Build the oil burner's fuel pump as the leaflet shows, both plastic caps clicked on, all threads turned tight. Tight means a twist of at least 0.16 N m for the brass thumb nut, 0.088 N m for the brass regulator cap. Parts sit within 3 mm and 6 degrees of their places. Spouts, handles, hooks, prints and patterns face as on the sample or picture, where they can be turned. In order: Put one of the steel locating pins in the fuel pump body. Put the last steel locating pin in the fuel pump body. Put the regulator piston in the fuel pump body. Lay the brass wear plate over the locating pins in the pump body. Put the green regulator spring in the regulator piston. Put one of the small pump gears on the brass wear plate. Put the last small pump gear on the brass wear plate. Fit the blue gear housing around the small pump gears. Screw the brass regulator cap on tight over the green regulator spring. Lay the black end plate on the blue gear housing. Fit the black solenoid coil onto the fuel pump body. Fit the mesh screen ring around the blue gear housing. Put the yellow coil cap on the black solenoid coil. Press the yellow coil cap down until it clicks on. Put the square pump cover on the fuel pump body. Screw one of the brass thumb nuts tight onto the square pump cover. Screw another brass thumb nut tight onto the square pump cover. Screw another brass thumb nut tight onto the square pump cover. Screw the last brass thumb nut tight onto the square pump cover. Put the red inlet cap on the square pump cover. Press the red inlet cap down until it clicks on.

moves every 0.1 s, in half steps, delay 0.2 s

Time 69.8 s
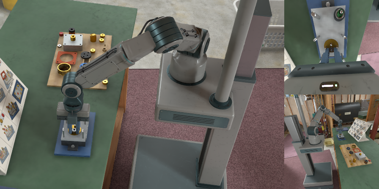C543 R457810521499600501600501501015e529699527

hold
hold
hold
R499494503
R501482502
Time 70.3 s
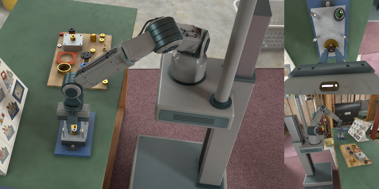C543 R457810521499600501600501501022e529700527

R499462504500496500500
R498444511500490500500
R491434533499480498509
R483438566499474498500
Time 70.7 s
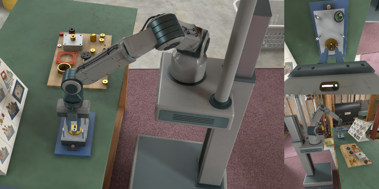C543 R457804521499600501600501503022e530697528

R476452592500470500500e487456552
R474468603500468500500e479464552
R473482608500466500500e470470553
R470490611500466500500
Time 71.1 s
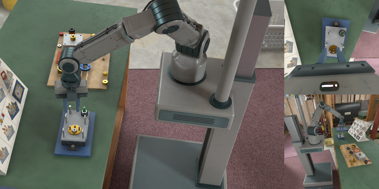C543 R454793535499600500598501521031e529688537

R471496613500468500500
R470502611500468500500
R471504613500468500500
R471508613500466500500
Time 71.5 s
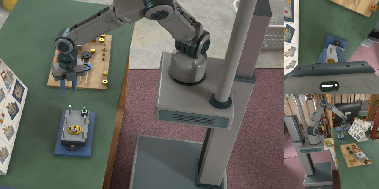C543 R448790557500600500590501543031e522683548

R473508612501466502500
R472512610503466501500
R472512610502468499500e457510552
R470516611500468500500e453514553
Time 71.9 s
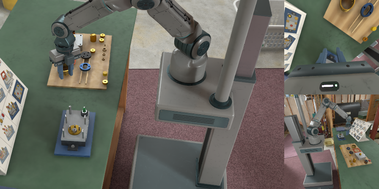C543 R442792580499600500577501563031e513682560

R470516611500468500500
R472518610501466502500
R470520611501466502500
R470522611500466500500
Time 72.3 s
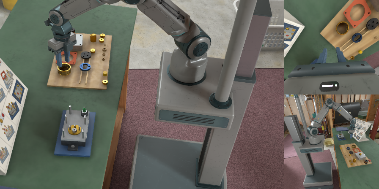C543 R436794603500600500561500579031e503685572

R472522610500468500500
R472524610500468500500
R472524610501468502500
R471528608501466502500e466542570
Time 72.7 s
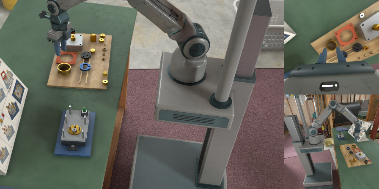C543 R431798625500600500541500591031e494690586

R473528608501468502500
R472530606502468499500
R475530596503470501500
R479530578501476502500
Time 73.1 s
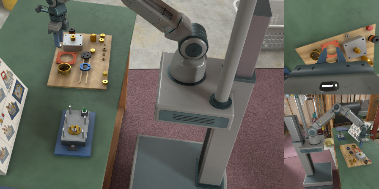C543 R426803645500600500521500598031e487699601

R486524556501482502500
R490520538500488500500
R495516521500492500500
R496512508
